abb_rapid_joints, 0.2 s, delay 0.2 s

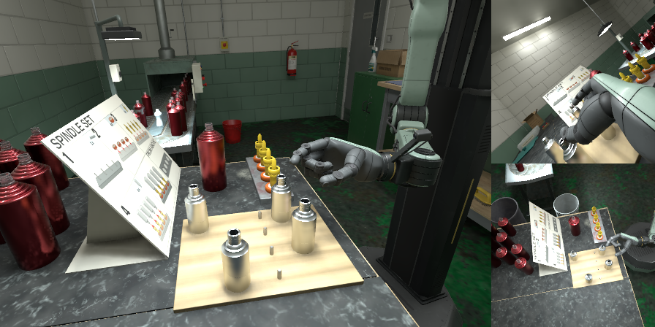R joints -49 0 94 86 63 -14, 588 265 151, 93 37 -6, 37 -90 23, 37, tips 20 17 149, 20 95 150, 8 52 89, -13 48 79. Torso joints 736. Base. Camera 849 704 391, -25 -88 -41, -96 29 -4
MoveAbsJ [-49.0,0.0,93.7,86.1,63.0,-14.1], vmax, fine, tool0;
g_MoveTo 37.3;
Set_thumb [19.6,17.2,148.6];
Set_index [19.6,95.1,149.8];
Set_middle [8.3,52.2,89.2];
Set_ring [-13.3,48.4,79.4];
Set_torso [735.5];
Set_base [0.0,0.0,0.0];

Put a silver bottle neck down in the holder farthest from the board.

MoveAbsJ [-56.7,7.8,81.9,92.2,79.3,-10.4], vmax, fine, tool0;
g_MoveTo 37.6;
Set_thumb [19.7,17.0,148.6];
Set_index [19.7,95.5,149.7];
Set_middle [8.2,52.1,89.1];
Set_ring [-13.3,48.4,79.5];
Set_base [-0.3,0.0,0.0];
